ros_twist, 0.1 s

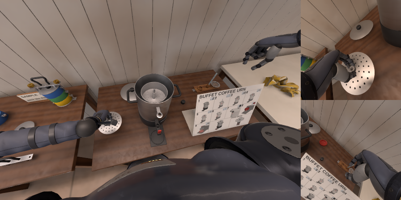R 360 -540 1157, 0 0 -100, 99 11 0, 14, tips 15 27 124, 15 67 126, 7 43 74, -10 40 66, -22 39 60. L 418 160 843, 0 0 -100, -99 14 0, 14, tips 15 -32 124, 24 -61 125, 5 -61 125, -10 -41 57, -22 -42 51. Base. Camera 119 -20 1430, 54 -15 -83, -27 -96 0

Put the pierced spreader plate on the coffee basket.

right_twist: {linear: {x: 0.000, y: 0.000, z: 0.000}, angular: {x: 0.00, y: 0.00, z: 0.00}}
right_gripper: {position: 0.014}
right_thumb: {thumb_x: 0.000, thumb_y: 0.000, thumb_z: 0.000}
right_index: {index_x: 0.000, index_y: 0.000, index_z: 0.000}
right_middle: {middle_x: 0.000, middle_y: 0.000, middle_z: 0.000}
right_ring: {ring_x: 0.000, ring_y: 0.000, ring_z: 0.000}
right_little: {little_x: 0.000, little_y: 0.000, little_z: 0.000}
left_twist: {linear: {x: 0.161, y: -0.042, z: 0.168}, angular: {x: 0.01, y: -0.01, z: -0.07}}
left_gripper: {position: 0.000}
left_thumb: {thumb_x: 0.000, thumb_y: 0.000, thumb_z: 0.000}
left_index: {index_x: 0.000, index_y: 0.000, index_z: 0.000}
left_middle: {middle_x: 0.000, middle_y: 0.000, middle_z: 0.000}
left_ring: {ring_x: 0.000, ring_y: 0.000, ring_z: 0.000}
left_little: {little_x: 0.000, little_y: 0.000, little_z: 0.000}
cmd_vel: {linear: {x: 0.000, y: 0.000}, angular: {z: 0.00}}
